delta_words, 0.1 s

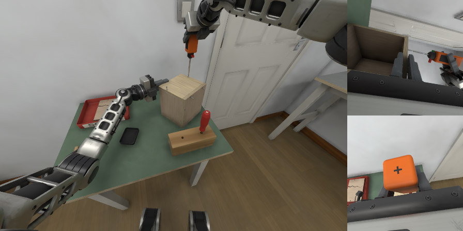R 73 123 576, -24 64 73, 95 -1 31, 42. L -38 297 517, 81 0 58, 0 -100 0, 12. Base. Head 3 46. Camera 476, 0 71 70, 100 0 0

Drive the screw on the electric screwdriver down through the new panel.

R right 1 down 23 tipnear 3 tipright 1 close 10 L right 2 down 1 tipaway 0 close 11
